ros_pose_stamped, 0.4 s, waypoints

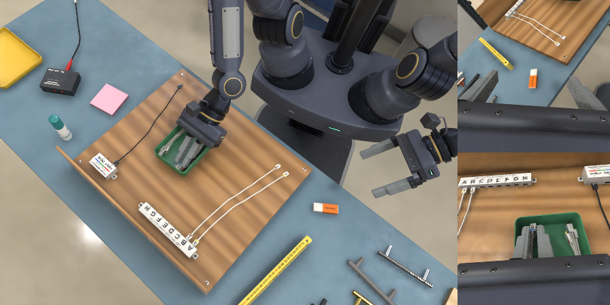R 498 -276 30, 76 -20 -62, -26 -97 -1, 10. L 383 143 122, 49 -66 -57, -87 -30 -39, 110. Camera 803 -56 870, -40 -13 -91, -40 92 4
right_pose: {position: {x: 0.4977, y: -0.2755, z: 0.0304}, orientation: {x: 0.893, y: -0.118, z: 0.431, w: 0.054}}
right_gripper: {position: 0.0102}
left_pose: {position: {x: 0.3826, y: 0.1435, z: 0.1219}, orientation: {x: 0.668, y: -0.581, z: 0.453, w: 0.101}}
left_gripper: {position: 0.1100}

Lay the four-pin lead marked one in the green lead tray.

right_pose: {position: {x: 0.4989, y: -0.2756, z: 0.0414}, orientation: {x: 0.893, y: -0.118, z: 0.431, w: 0.054}}
left_pose: {position: {x: 0.3827, y: 0.1434, z: 0.1218}, orientation: {x: 0.668, y: -0.582, z: 0.453, w: 0.101}}
